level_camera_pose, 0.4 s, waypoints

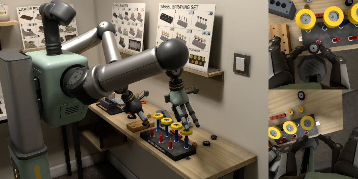R 175 544 1228, 12 99 2, 33 -2 -95, 27, tips 0 -23 144, 23 103 129, 0 21 146, -23 102 130. L 23 616 1399, 47 87 18, 34 2 -94, 32, tips 0 27 145, 23 -91 138, 0 -23 146, -23 -92 138. Base. Camera 718, -2 31 95, 100 5 0
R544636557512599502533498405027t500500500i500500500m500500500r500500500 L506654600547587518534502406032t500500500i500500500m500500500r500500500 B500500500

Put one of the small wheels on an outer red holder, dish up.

L509654598547587518534502406017t500498499m500503500
